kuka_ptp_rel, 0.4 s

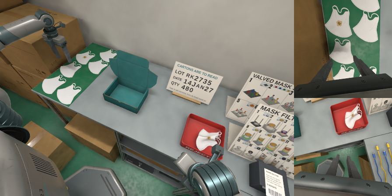R joints 107 59 -95 130 95 -80 67, 500 -245 161, 20 15 -97, 9 -99 -14, 31. L joints 89 96 -82 89 90 -97 22, 387 742 107, 0 0 -100, 49 -87 0, 84. Torso joints 657. Base. Camera 296 -205 750, 42 43 -80, 77 -63 7

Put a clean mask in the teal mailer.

L: PTP_REL {A1 -5.34, A2 -0.26, A3 -5.21, A4 -0.28, A5 0.72, A6 10.51, A7 -0.10}
